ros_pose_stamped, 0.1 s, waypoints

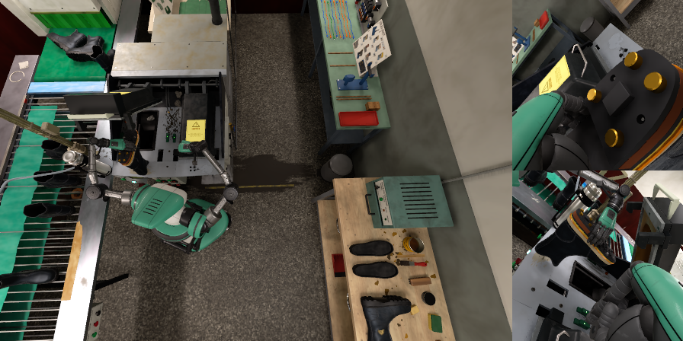R 447 71 1195, 7 26 -96, -27 94 23, 0, tips 21 44 80, 18 48 125, 7 44 74, -10 40 66, -22 38 60. L 330 542 1050, 13 5 -99, -40 92 0, 80, tips 18 -2 125, 21 -96 126, 4 -97 125, -12 -99 122, -28 -94 107. Base. Camera 173 -528 2448, 26 9 -96, 38 -93 1
right_pose: {position: {x: 0.4471, y: 0.0706, z: 1.1947}, orientation: {x: -0.129, y: 0.983, z: 0.124, w: 0.051}}
right_gripper: {position: 0.0000}
right_thumb: {thumb_x: 0.0210, thumb_y: 0.0439, thumb_z: 0.0805}
right_index: {index_x: 0.0175, index_y: 0.0481, index_z: 0.1247}
right_middle: {middle_x: 0.0065, middle_y: 0.0438, middle_z: 0.0741}
right_ring: {ring_x: -0.0099, ring_y: 0.0405, ring_z: 0.0663}
right_little: {little_x: -0.0220, little_y: 0.0384, little_z: 0.0598}
left_pose: {position: {x: 0.3296, y: 0.5425, z: 1.0497}, orientation: {x: -0.205, y: 0.976, z: 0.014, w: 0.070}}
left_gripper: {position: 0.0796}
left_thumb: {thumb_x: 0.0182, thumb_y: -0.0021, thumb_z: 0.1250}
left_index: {index_x: 0.0206, index_y: -0.0964, index_z: 0.1258}
left_middle: {middle_x: 0.0044, middle_y: -0.0971, middle_z: 0.1253}
left_ring: {ring_x: -0.0124, ring_y: -0.0991, ring_z: 0.1221}
left_little: {little_x: -0.0279, little_y: -0.0941, little_z: 0.1074}
base: {forward: 0.0000, left: 0.0000, turn_left: 0.000}

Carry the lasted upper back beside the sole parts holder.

right_pose: {position: {x: 0.4461, y: 0.0684, z: 1.1953}, orientation: {x: -0.126, y: 0.983, z: 0.123, w: 0.052}}
right_thumb: {thumb_x: 0.0216, thumb_y: 0.0447, thumb_z: 0.0808}
right_index: {index_x: 0.0175, index_y: 0.0481, index_z: 0.1249}
right_middle: {middle_x: 0.0064, middle_y: 0.0433, middle_z: 0.0745}
right_ring: {ring_x: -0.0099, ring_y: 0.0404, ring_z: 0.0662}
right_little: {little_x: -0.0220, little_y: 0.0384, little_z: 0.0597}
left_pose: {position: {x: 0.3284, y: 0.5415, z: 1.0555}, orientation: {x: -0.205, y: 0.976, z: 0.011, w: 0.071}}
left_gripper: {position: 0.0657}
left_thumb: {thumb_x: 0.0174, thumb_y: -0.0562, thumb_z: 0.1130}
left_index: {index_x: 0.0200, index_y: -0.0686, index_z: 0.1272}
left_middle: {middle_x: 0.0044, middle_y: -0.0809, middle_z: 0.1243}
left_ring: {ring_x: -0.0126, ring_y: -0.0940, ring_z: 0.1230}
left_little: {little_x: -0.0280, little_y: -0.0952, little_z: 0.1073}
base: {forward: 0.0001, left: 0.0002, turn_left: 0.000}
